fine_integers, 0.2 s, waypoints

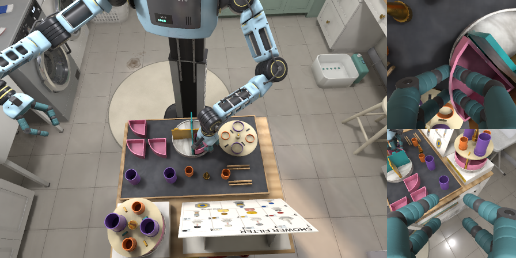R 594 -339 361, 25 66 -71, 93 -36 0, 30, tips 19 -23 131, 19 23 131, -19 23 131, -19 -23 131. L 457 178 92, -1 0 -100, -57 -82 0, 0, tips 18 6 130, 19 -7 131, -19 -6 130, -19 7 130. Base. Camera 886 197 1034, -47 -8 -88, -15 99 -1
59402,-33853,36111,-21125,-14472,-8684,2968,1858,-2322,13121,1857,2266,13130,-1857,2277,13129,-1857,-2285,13126,45700,17768,9224,29965,-9352,-85,0,1829,585,13034,1857,-675,13065,-1857,-578,13043,-1857,717,13023,0,0,0

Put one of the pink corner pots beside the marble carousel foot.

59407,-33858,36109,-21126,-14478,-8680,2962,1858,-2263,13156,1857,2303,13138,-1857,2283,13136,-1857,-2290,13133,45625,17560,8498,29923,-9458,-109,15,1850,-1310,11928,1857,2247,11116,-1857,2222,11129,-1857,-2069,11210,-5,-5,-2
